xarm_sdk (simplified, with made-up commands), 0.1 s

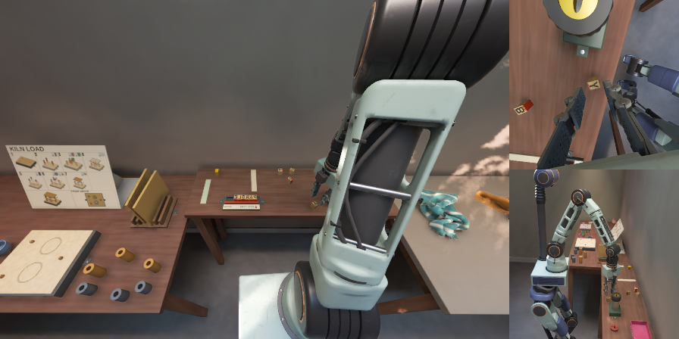R 372 -151 77, 0 1 -100, -92 -40 0, 34. Base. Camera 0 130 659, 68 -4 -73, -6 -100 0
arm.set_servo_cartesian([372.0, -151.4, 77.2, -179.8, 0.4, -66.7])
arm.set_gripper_position(211)
base.move(0.0, 0.0, 0.0)

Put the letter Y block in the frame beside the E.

arm.set_servo_cartesian([371.7, -153.0, 76.3, -179.9, 0.1, -66.5])
base.move(-0.1, 0.0, 0.0)
